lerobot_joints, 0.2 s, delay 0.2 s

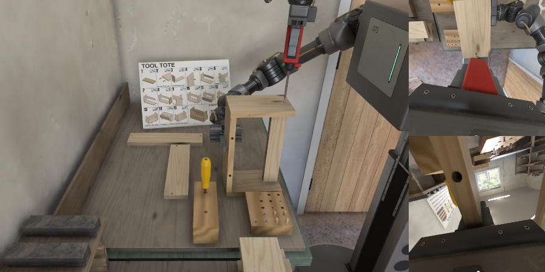R joints 50 25 -75 70 -22 47 40, 542 2 176, -5 100 0, -100 -5 0, 18. L joints 139 2 -97 107 -67 43 7, 379 -11 498, 2 -1 -100, -25 -97 0, 42. Torso joints 837. Base. Camera 631 883 741, -1 -86 -51, -100 1 1
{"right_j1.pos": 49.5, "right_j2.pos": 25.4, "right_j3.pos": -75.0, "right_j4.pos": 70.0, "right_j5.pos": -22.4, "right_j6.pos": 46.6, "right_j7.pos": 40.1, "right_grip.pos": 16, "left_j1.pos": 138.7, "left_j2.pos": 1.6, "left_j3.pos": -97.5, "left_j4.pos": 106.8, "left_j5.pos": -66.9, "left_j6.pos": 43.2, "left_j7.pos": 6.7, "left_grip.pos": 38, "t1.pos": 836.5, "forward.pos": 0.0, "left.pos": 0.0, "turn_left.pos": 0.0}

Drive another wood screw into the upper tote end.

{"right_j1.pos": 49.6, "right_j2.pos": 25.5, "right_j3.pos": -74.9, "right_j4.pos": 70.2, "right_j5.pos": -22.5, "right_j6.pos": 46.5, "right_j7.pos": 40.2, "right_grip.pos": 0, "left_j1.pos": 137.4, "left_j2.pos": 1.6, "left_j3.pos": -97.8, "left_j4.pos": 107.8, "left_j5.pos": -66.4, "left_j6.pos": 41.8, "left_j7.pos": 7.2, "left_grip.pos": 29, "t1.pos": 835.3, "forward.pos": -0.1, "left.pos": 0.0, "turn_left.pos": 0.0}
